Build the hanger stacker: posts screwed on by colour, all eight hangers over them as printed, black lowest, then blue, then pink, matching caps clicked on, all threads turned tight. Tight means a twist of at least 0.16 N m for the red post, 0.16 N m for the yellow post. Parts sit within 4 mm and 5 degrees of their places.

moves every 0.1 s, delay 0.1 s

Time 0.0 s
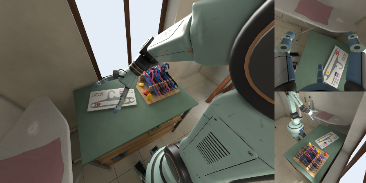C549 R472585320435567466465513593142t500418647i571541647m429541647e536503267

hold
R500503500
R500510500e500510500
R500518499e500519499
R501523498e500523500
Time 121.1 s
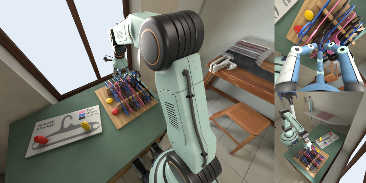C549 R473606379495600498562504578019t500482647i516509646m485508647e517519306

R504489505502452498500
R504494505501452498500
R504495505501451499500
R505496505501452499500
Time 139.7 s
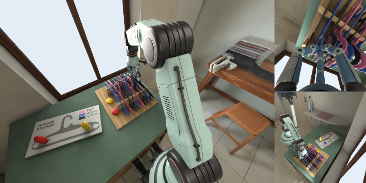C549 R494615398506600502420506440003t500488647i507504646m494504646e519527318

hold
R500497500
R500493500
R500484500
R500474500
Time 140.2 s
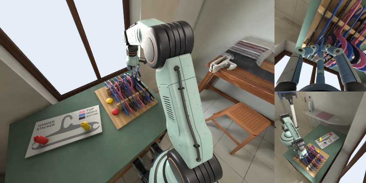C549 R494614398506600502420506440001t500489646i506504646m495504646e519526318

R500463500
R500453500
R500445500
R500442500500501500500
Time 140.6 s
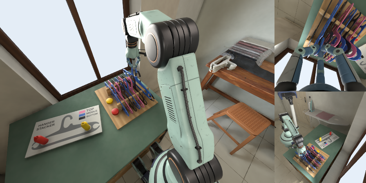C549 R494598398506600502420506440001t500489646i506504646m495504646e520524315

R501443500500505501500
R501447499500510501500
R501456498500519501500
R502467498500529501500
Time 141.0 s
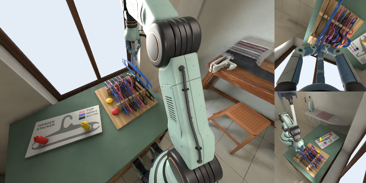C549 R495573398505600502416505446001t500489646i506504646m495504646e521524315

R502480498500539502500
R502489499500546502500
R503494499500549502500
R502498499499549502500
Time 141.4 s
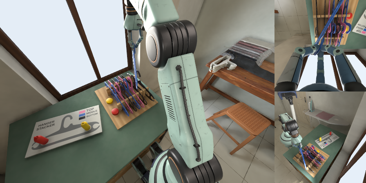C549 R495563397504600501400504499001t500489646i506504646m495504646e521526319

R502499499499549502500
R502500499499549502500
R502500499499549502500
R502500500499549502500
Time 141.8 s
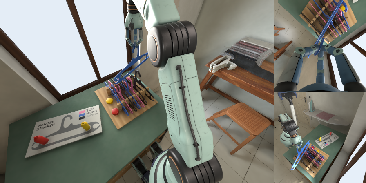C549 R496562397501600498425502567001t500489646i506504646m495504646e522527319

R502500500499549501500
R501500500498549501500
R501502500498548502500
R502504501498550502500
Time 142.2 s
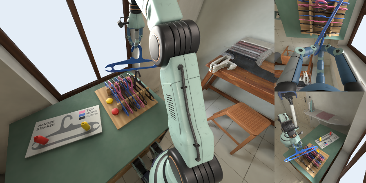C549 R497562397497600497490502599001t500489646i506504646m495504646e523526319

R502507501497548501500
R501513501497544501500
R501523502498538501500
R501532502498529501500
